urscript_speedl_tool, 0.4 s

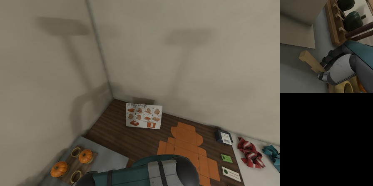R -438 989 -30, -7 97 22, -91 3 -42, 11, tips 15 33 124, 24 58 126, 7 60 124. Base. Camera 1033, 0 68 73, 100 0 0

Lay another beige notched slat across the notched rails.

speedl(in_tool([-0.069, -0.119, -0.049, 0.28, 0.36, 0.52]), a=5)
rq_move(255)
set_thumb([0.004, 0.000, -0.001])
set_index([0.001, -0.002, 0.000])
set_middle([0.000, 0.000, 0.000])
set_base([0.000, 0.000, 0.000])
